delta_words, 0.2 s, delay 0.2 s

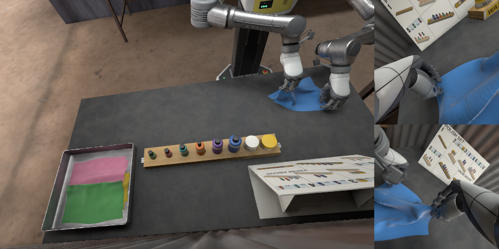R 356 657 531, 0 100 -2, 7 -2 -100, 0, tips 17 42 134, 25 57 135, 6 59 136, -11 51 132. L 529 743 489, 0 100 3, -7 -4 100, 11, tips 16 -37 135, 25 -64 135, 6 -64 135, -11 -65 132. Base. Camera 759, -11 86 49, 99 12 0

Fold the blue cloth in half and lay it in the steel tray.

R right 0t502517494i498491497m500494497r500500500 L right 2 down 1 near 21 tipaway 0 open 3t500500500i501496502m500497501r500500500 B500500500
